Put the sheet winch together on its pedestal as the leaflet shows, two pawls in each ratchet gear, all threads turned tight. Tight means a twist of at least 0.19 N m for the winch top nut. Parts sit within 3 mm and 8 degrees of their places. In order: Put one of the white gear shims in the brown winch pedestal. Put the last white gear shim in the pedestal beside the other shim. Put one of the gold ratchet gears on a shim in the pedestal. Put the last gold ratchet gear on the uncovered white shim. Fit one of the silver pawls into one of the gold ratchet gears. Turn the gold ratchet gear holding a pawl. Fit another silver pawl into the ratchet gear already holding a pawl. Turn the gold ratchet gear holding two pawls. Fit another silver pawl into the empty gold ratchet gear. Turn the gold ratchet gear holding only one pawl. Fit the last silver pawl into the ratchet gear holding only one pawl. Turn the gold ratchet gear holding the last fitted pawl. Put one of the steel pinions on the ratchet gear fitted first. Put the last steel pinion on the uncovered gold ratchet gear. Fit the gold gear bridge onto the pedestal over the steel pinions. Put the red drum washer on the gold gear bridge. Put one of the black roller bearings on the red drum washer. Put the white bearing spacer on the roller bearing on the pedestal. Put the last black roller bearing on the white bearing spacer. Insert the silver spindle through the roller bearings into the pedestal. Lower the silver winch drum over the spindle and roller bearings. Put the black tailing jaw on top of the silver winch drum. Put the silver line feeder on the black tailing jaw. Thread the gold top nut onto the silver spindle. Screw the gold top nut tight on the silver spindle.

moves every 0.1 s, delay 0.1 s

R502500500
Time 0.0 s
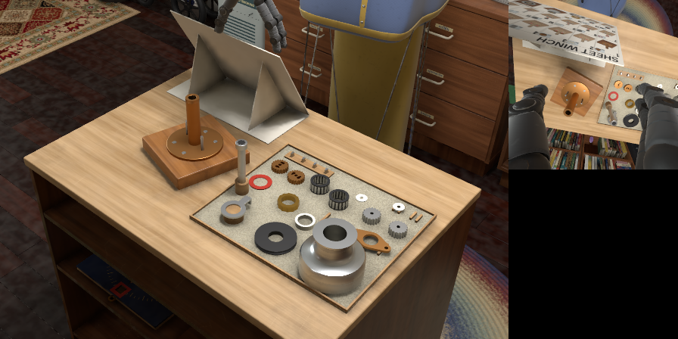C538 R496710655501600500586499450152t500408677i515590678m485590678e442601748

B503503505
B511511519
B520522535
R503503495 B527531550
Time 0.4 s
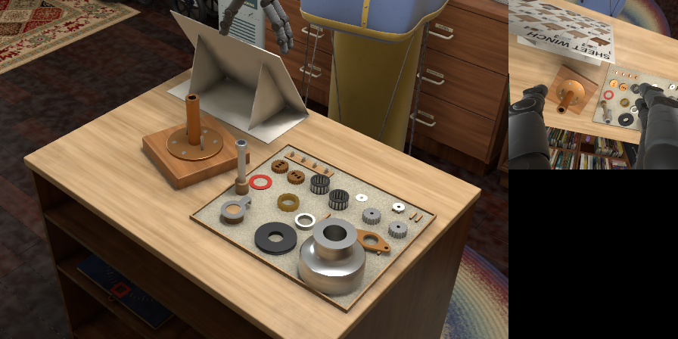C538 R506709644501600499589498455152t500408677i515590678m485590678e447602732

B533537560
B535540564
B534539563
B530534556
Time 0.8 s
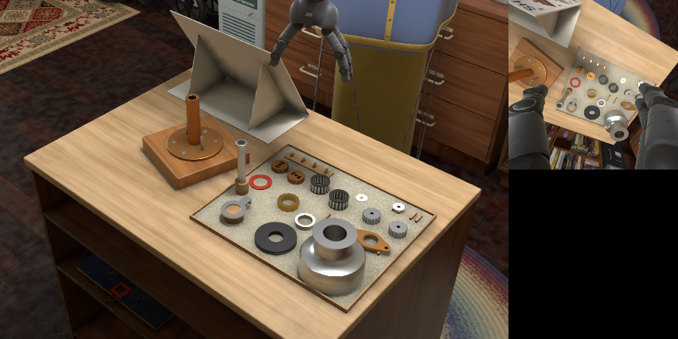C538 R543710609501600500596499472152t500408677i515590678m485590678e468602687

B524526543
B514516525
hold
hold
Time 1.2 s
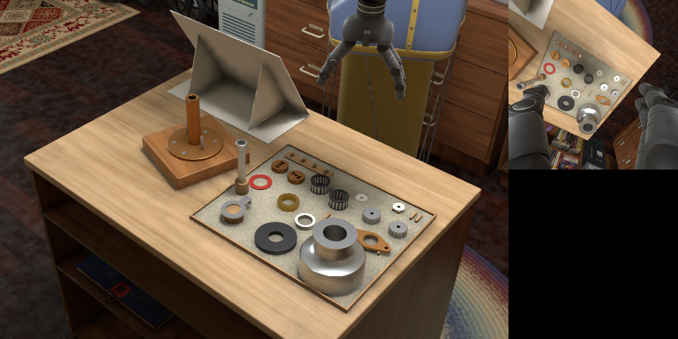C538 R562710596500600500598500480152t500408677i515590678m485590678e481601668

hold
hold
hold
hold
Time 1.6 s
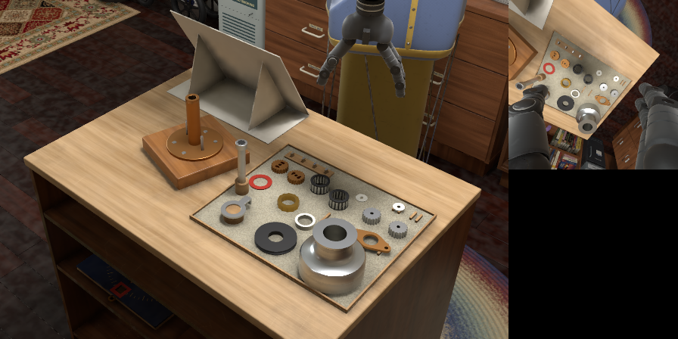C538 R562710596501600500598499480152t500408677i515590678m485590678e481602667

hold
hold
R501501501
hold
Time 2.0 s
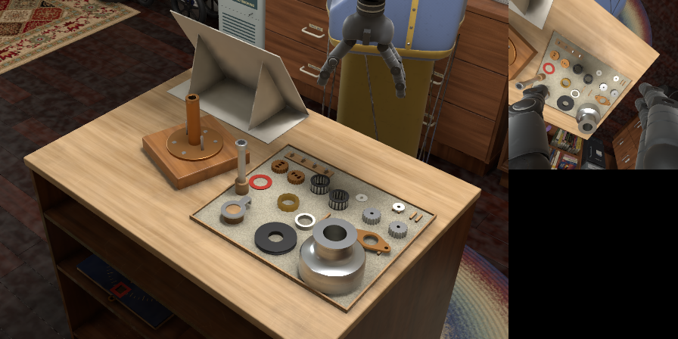C538 R562710596501600500598499480152t500408677i515590678m485590678e481602667

Re500499497
Re499496497
Re499495496
Re498496495
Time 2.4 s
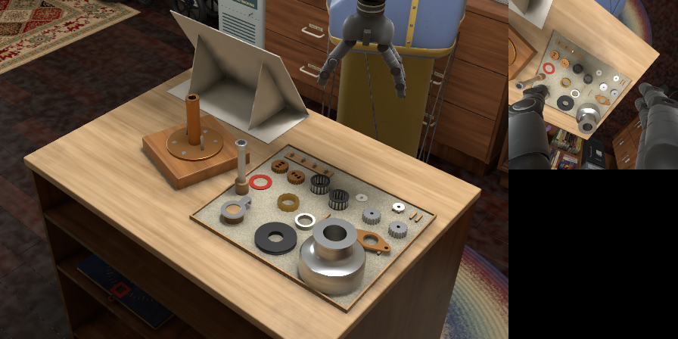C538 R562710596501600500598499479152t500408677i515590678m485590678e480600666

Re498495495
Re498494494
Re498493493
Re498492493
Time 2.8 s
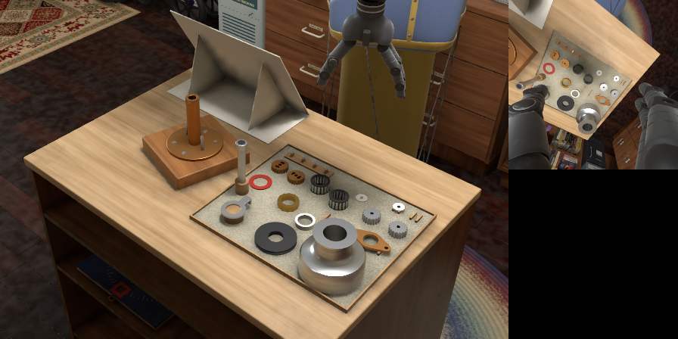C538 R562710596501600500598499479152t500408677i515590678m485590678e480597664

Re498492493
R501501502e498492493
Re498492493
Re498492493
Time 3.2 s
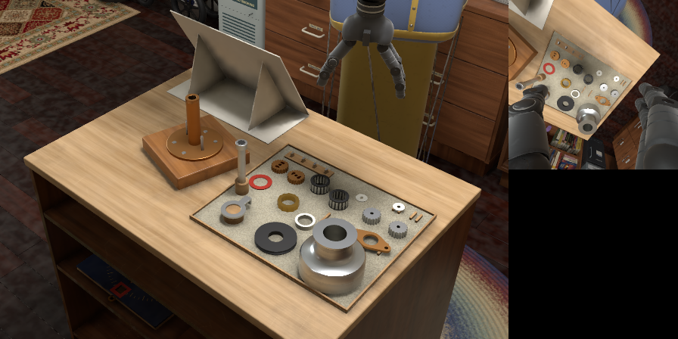C538 R562710596501600500598499479152t500408677i515590678m485590678e479593661

R502501501e498492492
Re498491492
Re498491492
Re498491492
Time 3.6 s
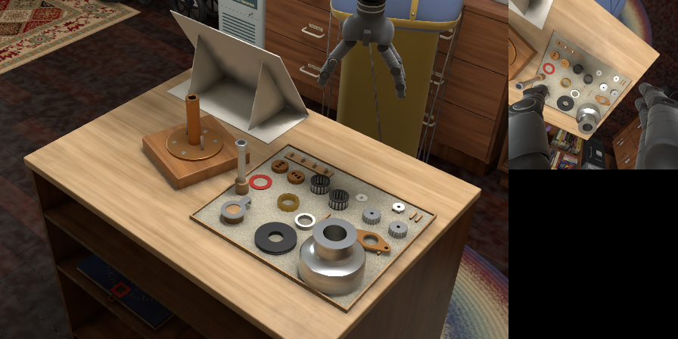C538 R562710596501600500598499479152t500408677i515590678m485590678e479589658

Re499491493
Re499492493
Re499492493
R501499501e499491493
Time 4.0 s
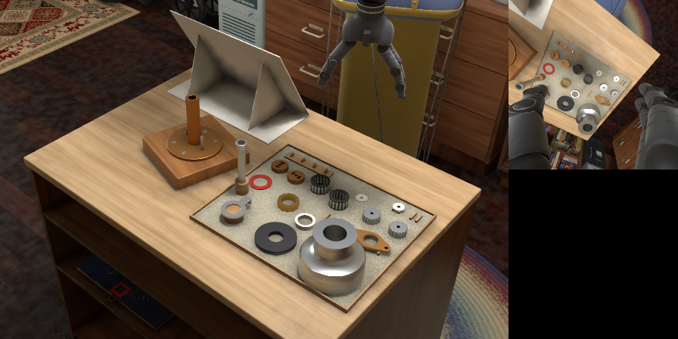C538 R562710596501600500598499479152t500408677i515590678m485590678e478585655

Re499491493
Re499493494
R502500501e500495496
Re500497497
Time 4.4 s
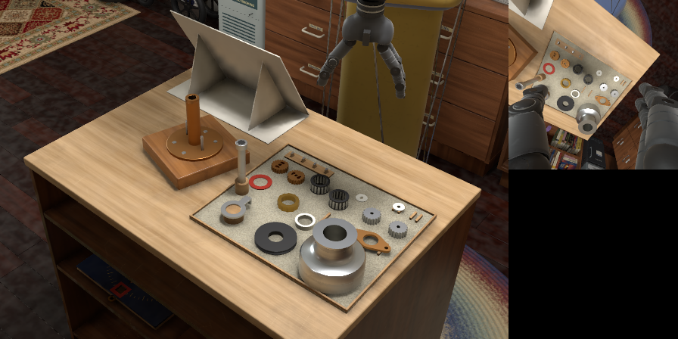C538 R562710596501600500598499479152t500408677i515590678m485590678e479582652

Re499497497
R501499501
R501499501
hold
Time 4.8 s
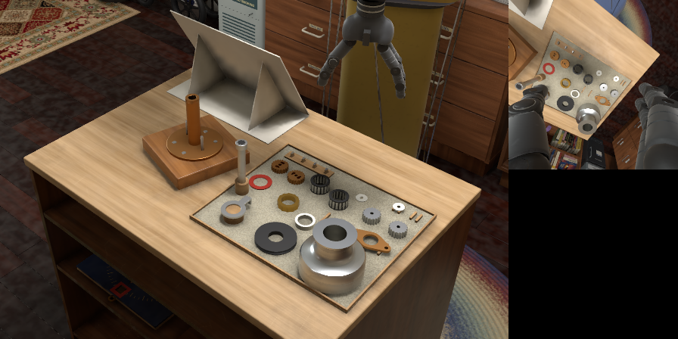C538 R562710596501600500598499479152t500408677i515590678m485590678e478581651

hold
hold
hold
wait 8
R498501500500497500500
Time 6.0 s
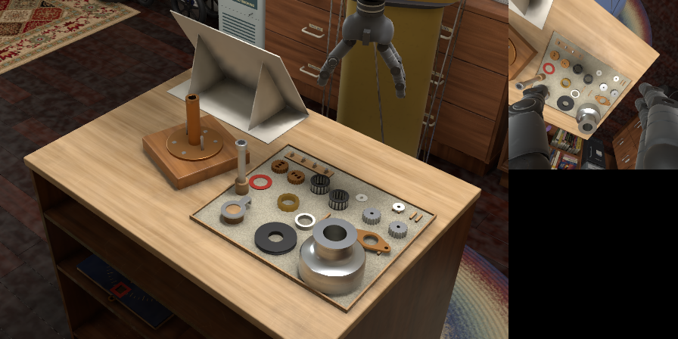C538 R562710596501600500598499479152t500408677i515590678m485590678e478581651

R493501499500494500500
R487502497500490500500
R482502495500486500500
R478503494500483501500
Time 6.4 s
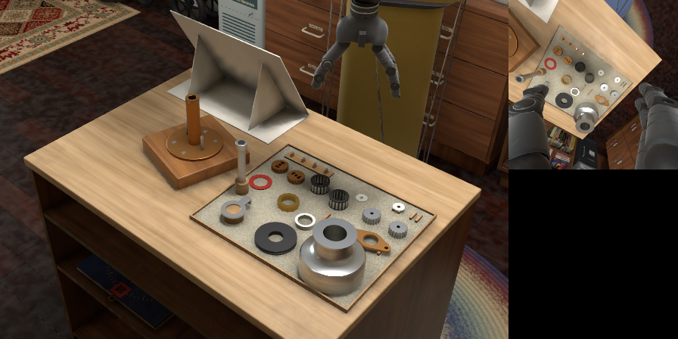C538 R556710594501600500600499494152t500408677i515590678m485590678e475581653

R476503493500482501500e493495507
R477503493500481500500e493495507
R477503493500481500500
R476503494500482501500
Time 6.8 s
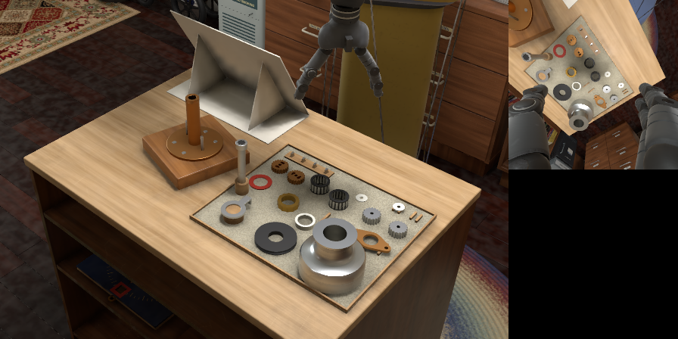C538 R545712591501600501598499522152t500408677i515590678m485590678e472579657

R476503493499482501500e487508506
R477503493499482500500e483514506
R476503494500482500500e486511506
R476503493500481501500e491505505
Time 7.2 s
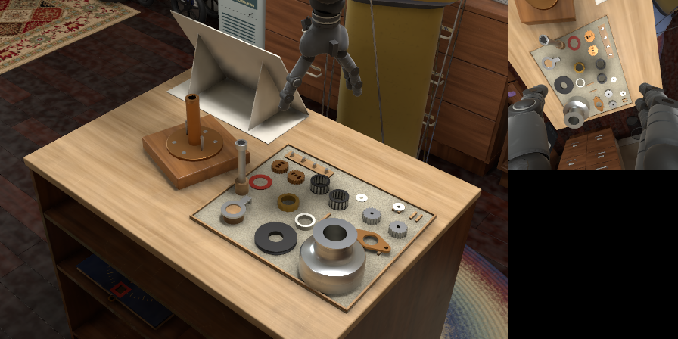C538 R534713588501600500588499548152t500408677i515590678m485590678e466582660

R477503493500482501500e489508505
R478503494500483501500e486513505
R480503495500484501500e488510505
R485502495499488500500e494503504
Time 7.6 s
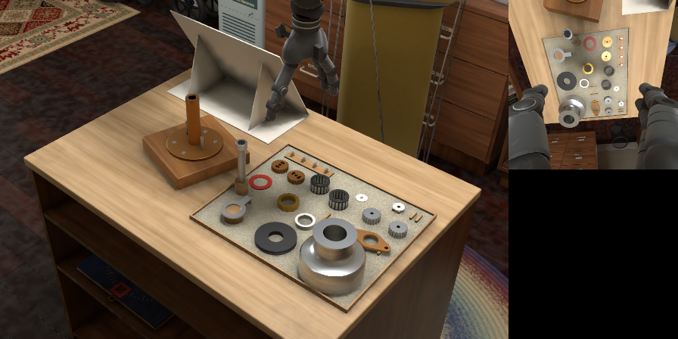C538 R524714585500600500572500569152t500408677i515590678m485590678e461586662

R491501498499492500500e498500502
R497500500e499502500
Re500502499
hold
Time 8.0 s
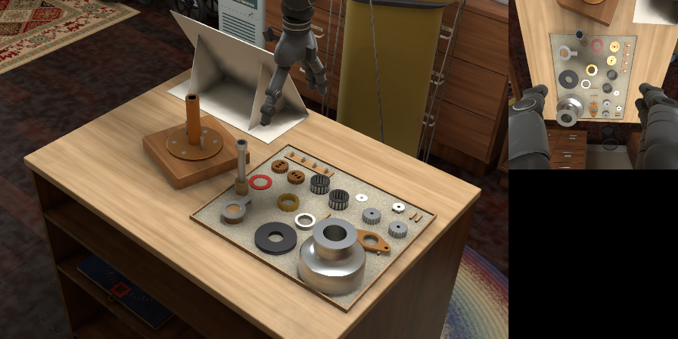C538 R522714584500600500567500574152t500408677i515590678m485590678e460586663

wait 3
R503500501
hold
hold
R502500501
hold
